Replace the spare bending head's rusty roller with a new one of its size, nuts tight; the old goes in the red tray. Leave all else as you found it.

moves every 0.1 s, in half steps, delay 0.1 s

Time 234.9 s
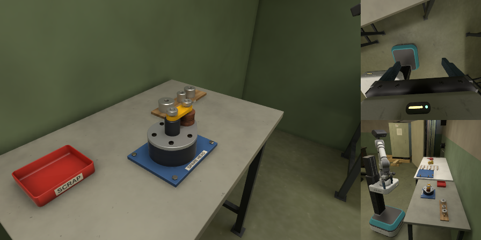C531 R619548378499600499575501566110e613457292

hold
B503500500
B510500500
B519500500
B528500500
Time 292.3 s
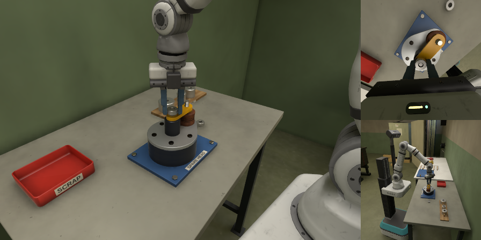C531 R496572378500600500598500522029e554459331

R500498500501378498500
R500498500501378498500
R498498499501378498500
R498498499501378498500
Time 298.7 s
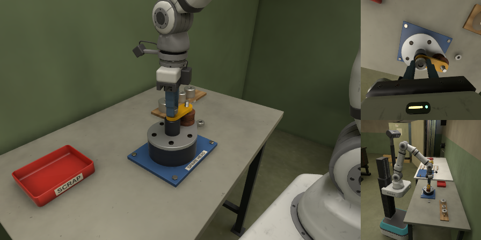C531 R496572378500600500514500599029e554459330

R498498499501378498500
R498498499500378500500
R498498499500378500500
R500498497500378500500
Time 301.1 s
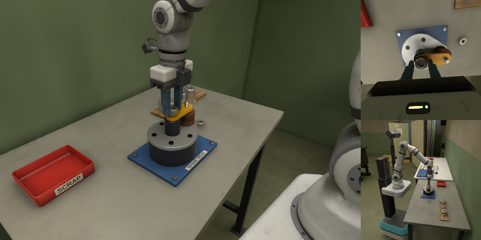C531 R496571378500600500569500572036e555459330

R500500500499624502500
R500500500499624502500
R500500500500624500500
R500500500500624500500
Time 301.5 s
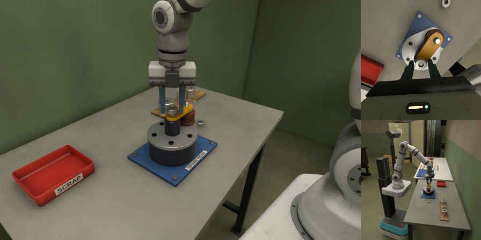C531 R496572378500600500600500491036e554459331

R501500498502624501500
R501500498500624503500
R500498500499624502500
R500498500499624502500
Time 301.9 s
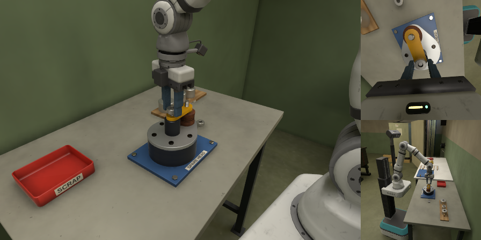C531 R496572377500600500555500417036e554459330

R500500500500616500489
R500500500500574500500
R500500500500528500500
hold
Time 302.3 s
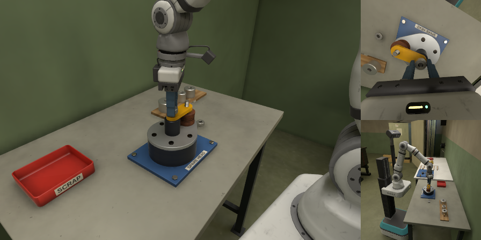C531 R496572378500600500483500402029e554459330

hold
R501500498500500500495
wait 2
R501500498500450500500
R501500498500400500500
R501500498501378498500
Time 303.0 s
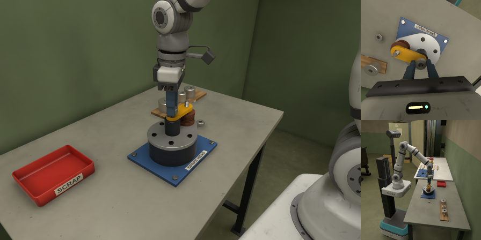C531 R496572378500600500492500400029e554459330

R501500498501378498500
R501500498501378498500
R501500498500378500500
R500500500500378500500
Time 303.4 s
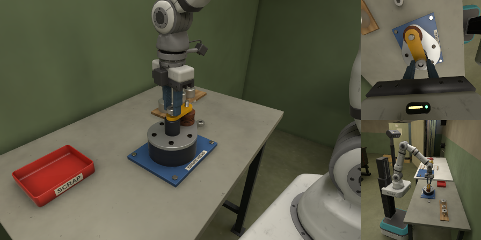C531 R496572378500600500572500431029e554459330

R500500500501378498500
R500500500501378498500
R500500500501378498500
R500500500501378498500
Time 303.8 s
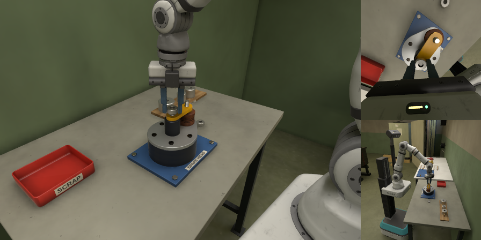C531 R496571378500600500599500512029e555459330

R500500500501378498500
R500500500501378498500
R500500500501378498500
R498500499501378498500
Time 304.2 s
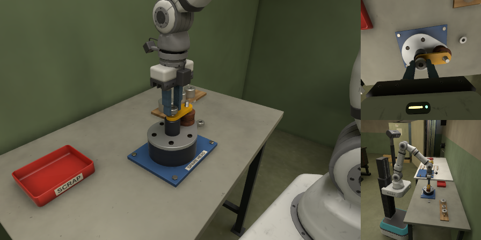C531 R496571378499600500554501584029e555459330

R498500499501378498500
R498500499501378498500
R498500499501378498500
R498500499503378500500
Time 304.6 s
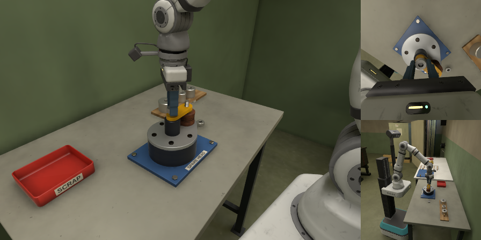C531 R496571378500600499470501595029e554459330

R498500499503378500500
R500500497500378500500
R500498497500378500500
R500498497500378500500
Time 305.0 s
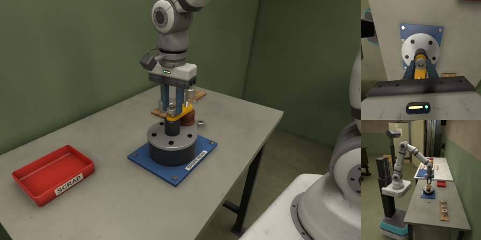C531 R496571378500600500407500537029e555459330

R500500497501384498510
R500500497501418498507
R500498500500462500500
R502498501499532502500
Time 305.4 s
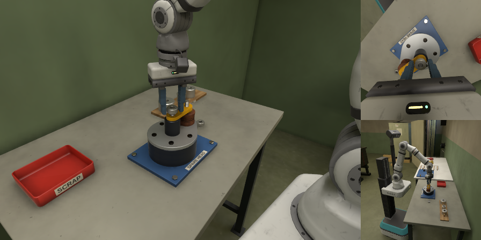C531 R496571377500600500407500462039e555459330

R502500501499590502500
R500500500500618500500
R500500500500624500500
R500500500500624500500
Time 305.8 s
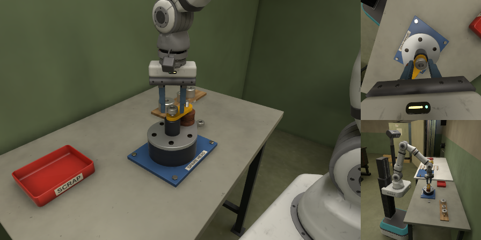C531 R496571378500600500400500509036e555459330

R500500500499624502500
R500500500499624502500
R500500500499624502500
R500498500500624500500
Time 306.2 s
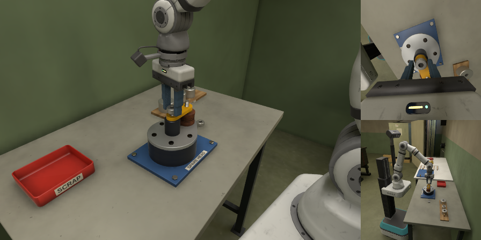C531 R496571378500600500445500584036e555459330

R500498500500624500500
R500500500500624500500
R500500500499624502500
R500500500499622502500
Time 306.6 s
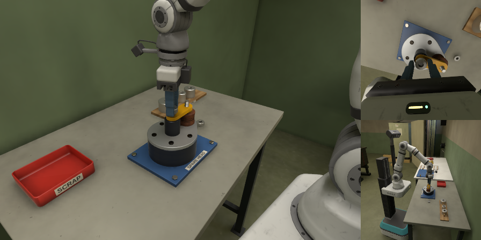C531 R496571378500600500531500595036e555459330

R500500500499622502500
R501500498500624500500
R500500500500624500500
R500500500499624502500
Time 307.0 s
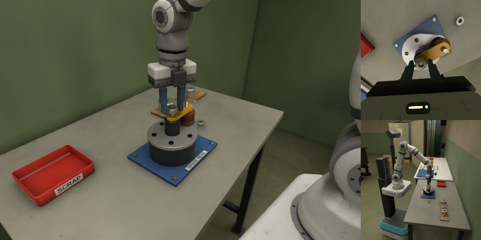C531 R496571378500600500594500535036e555459330

R500500500500624503500
R500498500500624500500
R500498500500624500500
R500500500499624502500
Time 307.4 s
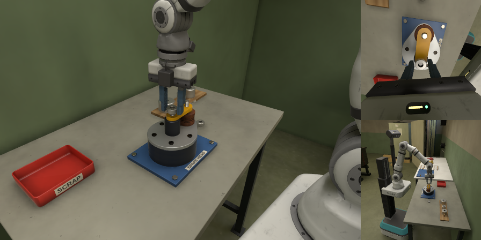C531 R496571378500600500586500449036e555459330

R500500500500624503500
R500500500500624500500
R500500500500616500489
R500500500500574500500
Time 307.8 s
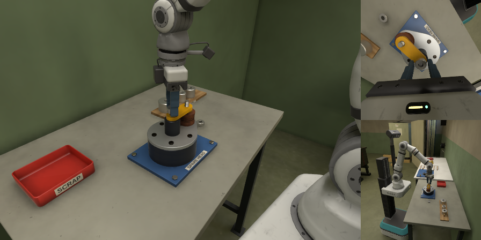C531 R496571378500600500514500401036e554459330

hold
R501500498500504500500
hold
hold
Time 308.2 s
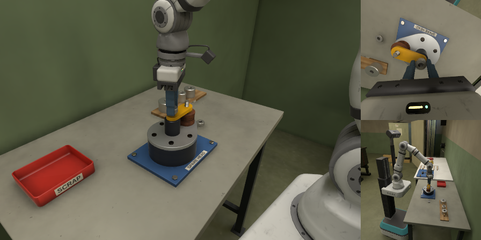C531 R496571378500600500481500402029e555459330

R498500499500500500495
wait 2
R498500499500450500500
R498500499500402500500
R498500499500378500500
R500500497500376500500
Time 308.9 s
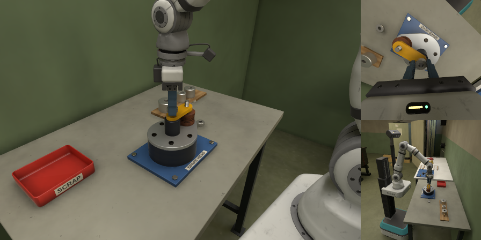C531 R496571378500600500513500401029e554459330

R500500497501376498500
R500500497501376498500
R500500497500376500500
R500500497498376499500
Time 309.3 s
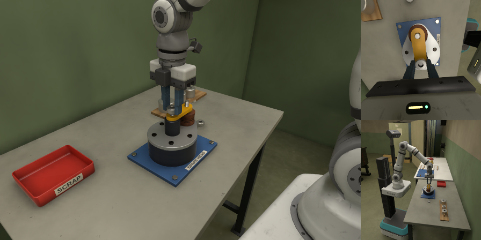C531 R496571378500600500585500447029e555459330

R500500497500376497500
R501500498501376498500
R500500500500376500500
R500500500498376499500
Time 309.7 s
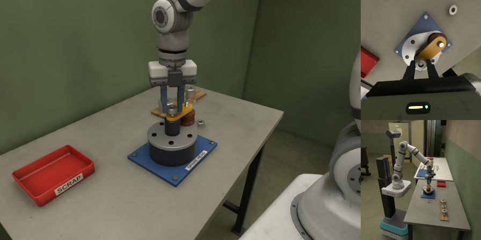C531 R496571378500600500595500532029e555459330

R500498500500378497500
R500498500501378498500
R498498499501378498500
R498498499501378498500
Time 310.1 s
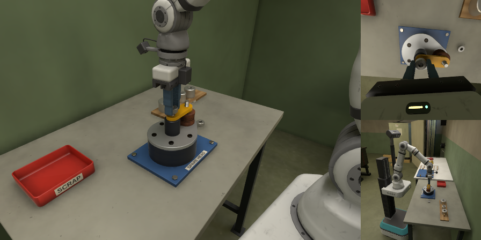C531 R496571378500600500535500594029e555459330

R498500499501378498500
R498500499500378500500
R498500499500378500500
R500500497500378500500
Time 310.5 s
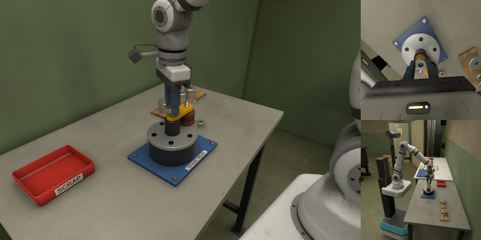C531 R496571378501600500450501586029e554459330

R500500497500378500500
R500498497500378500500
R500498500500378500500
R500498500500386500500
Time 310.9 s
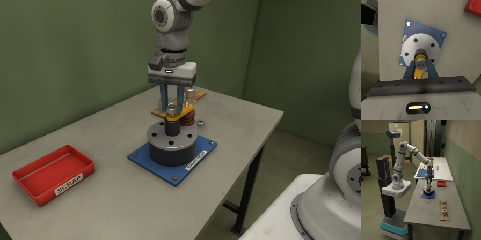C531 R496571378500600500401500516029e555459330

R500500500500428500500
R500500500500472500500
hold
hold
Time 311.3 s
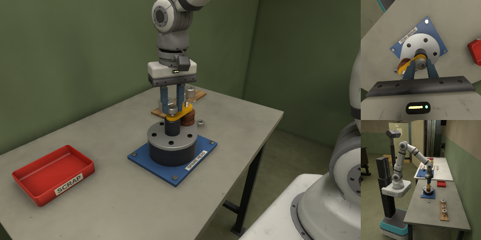C531 R496571378500600500407500463029e555459330

hold
R500496500
R500492500
R500490500
R500488500
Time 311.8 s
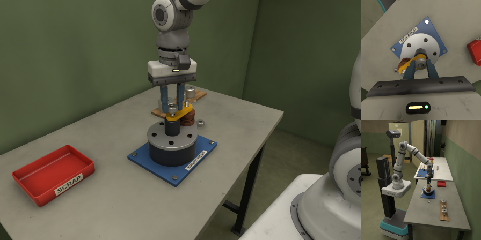C531 R496570378500600500407500463029e555459330

R500488500
R501488498
R501492498
R500496500
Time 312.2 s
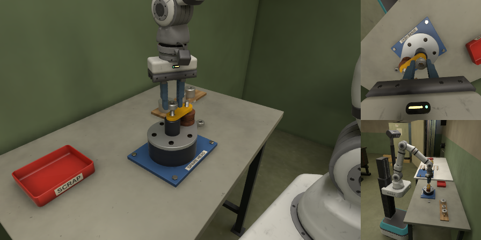C531 R496568378500600500407500463029e556458329

hold
hold
R496484495500514500500
R488470489500530500500
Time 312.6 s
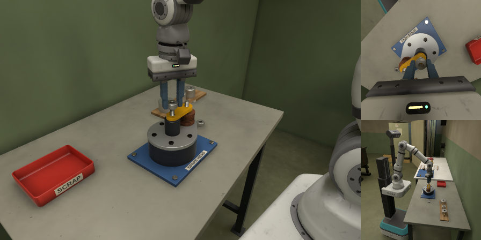C531 R496567378500600500407500464029e556458329

R468468472502554501500
R448476453500576500500
R431490438499592502500
R424504431499602502500
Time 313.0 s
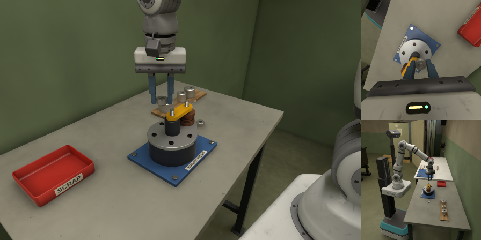C531 R488562370500600500400500507029e556458326

R424524431499608502500
R428542436499608502500
R436562445499608502500
R448578453499608502500
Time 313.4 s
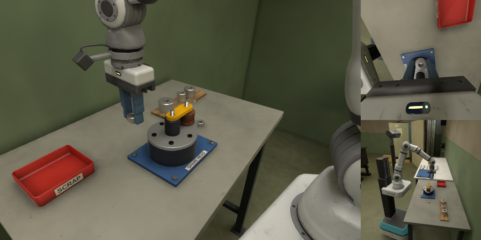C531 R473568357501600501433500574029e547460326

R459592464499608502500
R471600475498608503500
R483604483498606503500
R491600489499602502500
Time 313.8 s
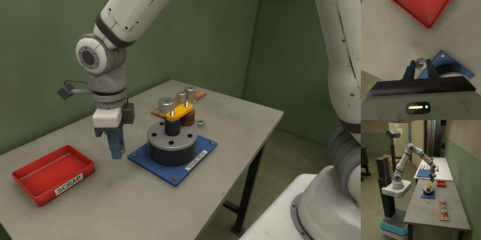C531 R465587350500600500505500600029e532466327

R495586494500586500500
R497566498500566500500
R500544500500538503500
R502528501
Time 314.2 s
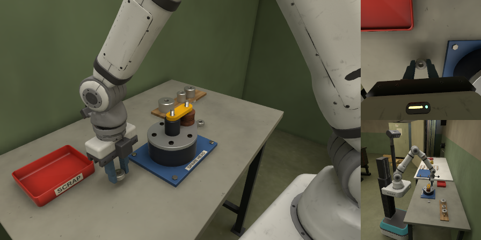C531 R464604349501600500557500582029e521473330

R503516500500502500500
R501510498
R500504500
R500502500
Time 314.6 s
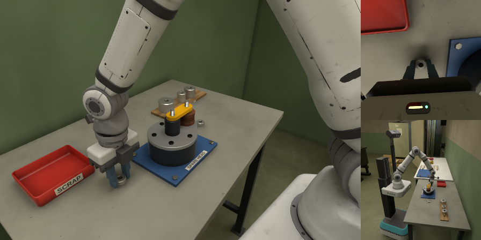C531 R464607349500600500560500580029e518475331

hold
hold
R500500500
hold
hold
hold
R500500500500500500513
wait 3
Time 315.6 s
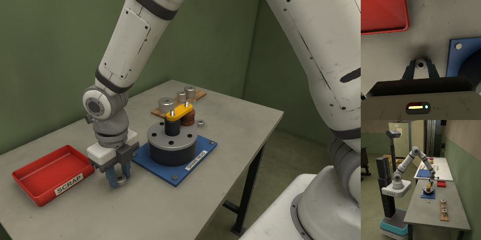C531 R464607349500600500559500580036e518475331

hold
hold
R500492500500500500508
R500474500500502500500
R502448501500512500500
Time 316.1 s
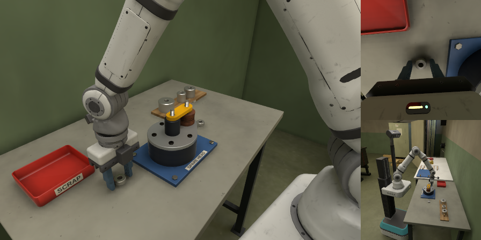C531 R464606349500600500559500580050e519475331

R505418503500534500500
R509396509500554500500
R516384516500566500500
R527388527500568500500
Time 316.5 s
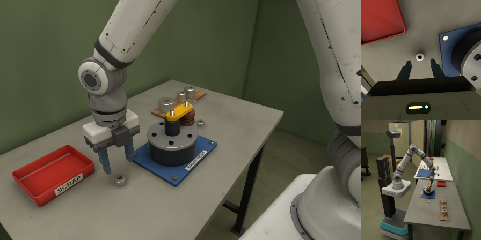C531 R465591349500600500576500565050e528468328

R539398538500566500500
R550414548500564500500
R561432558500562500500
R572450568500562500500
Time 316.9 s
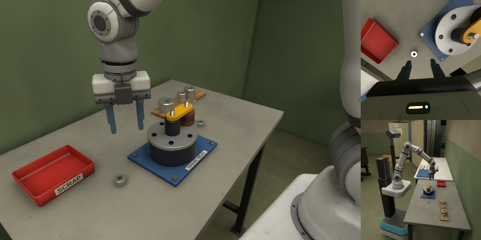C531 R472569357500600500597500523050e544461326

R580466577500566500500
R584480582500568500500
R586496583500566500500
R577512575501560498500
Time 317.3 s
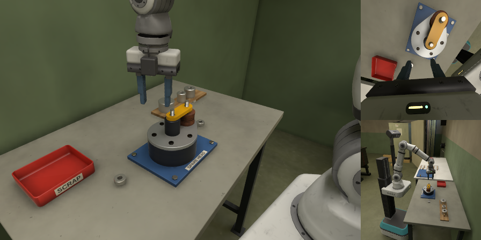C531 R488561372499600500597501475050e556458327

R557526555501548498500
R536538533501532498500
R517548514501518498500
R504548505
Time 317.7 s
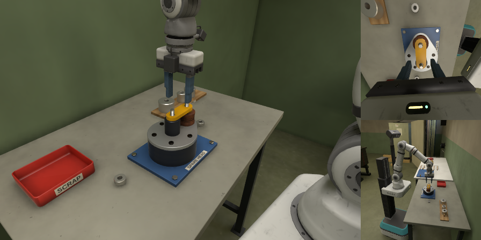C531 R501566384500600500582500443050e558458330

R500540500
R498526499
R500516500
R500510500500500500478
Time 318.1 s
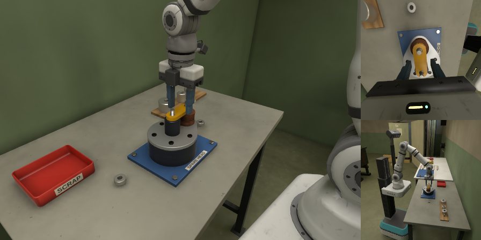C531 R501574384500600500580500441050e554459333

hold
hold
hold
hold
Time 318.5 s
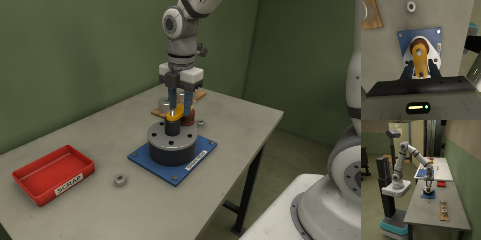C531 R501575384500600500580500440034e554460334

hold
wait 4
R500482500
R500464500
R500450500
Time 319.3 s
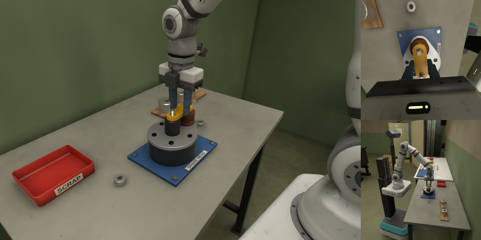C531 R501574385501600500580500440034e554460334

R500448497
R493452485
R486460468
R472470439
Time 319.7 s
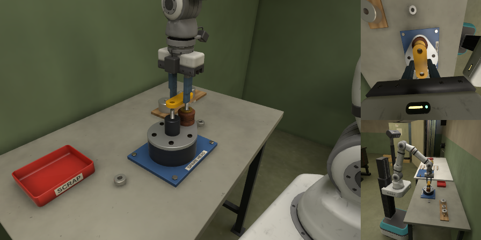C531 R501564383500600500580500440034e559458329

R461482413
R455494394
R451508389499500502500
R453524393
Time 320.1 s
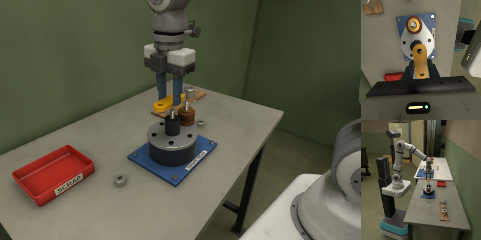C531 R494560367501600501580500441034e561456323

R458538401
R462554412
R467570425
R475588438
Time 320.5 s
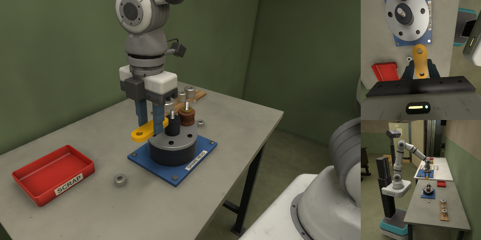C531 R485568346500600501580500441034e556457320

R479600451
R484610464
R490612476
R496598488499500502500
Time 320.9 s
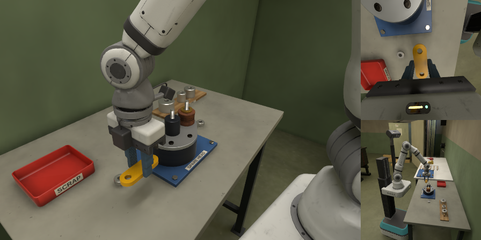C531 R480588336501600501580500441034e541462321

R499576494
R501550498
R501530498
R502516501
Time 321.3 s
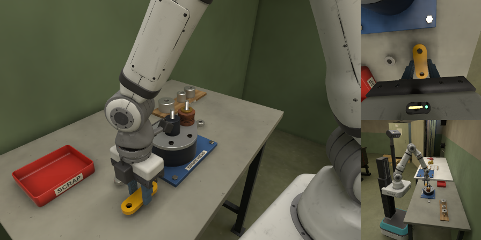C531 R479605334500600500580500440034e528468323

R502508501
hold
hold
R500498500
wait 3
R500500500500500500512
hold
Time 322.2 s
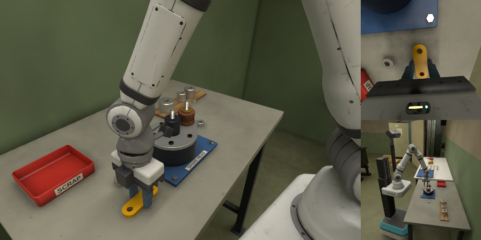C531 R479607334500600500580500440034e526469324

hold
hold
hold
hold
R500492500500500500510
